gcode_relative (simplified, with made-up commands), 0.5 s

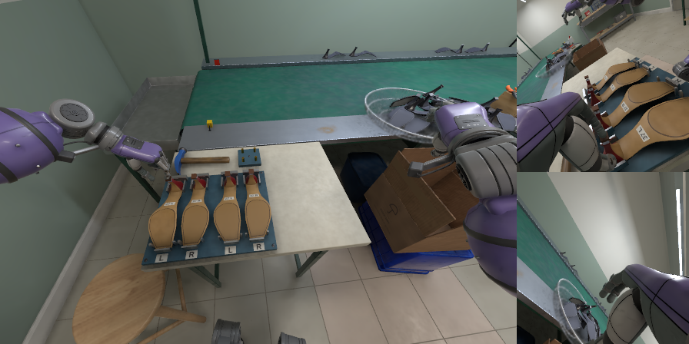R 585 -345 254, 55 -44 -71, 81 7 59, 68, tips 15 5 124, 23 88 125, 6 88 125, -10 41 66. L 455 366 101, -3 -3 -100, -31 95 -2, 16, tips 15 -24 124, 16 -68 125, 6 -44 74, -10 -40 66. Base. Head 10 50. Camera 186 13 510, 63 11 -77, 17 -98 0

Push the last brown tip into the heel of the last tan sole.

T1 G91 G1 X0.0 Y0.0 Z0.0 A0.0 B0.0 C0.0 S68.1
T2 G91 G1 X-0.5 Y0.4 Z34.7 A0.0 B0.0 C0.0 S17.1
T2 M100 (index) -0.4 -1.2 0.0
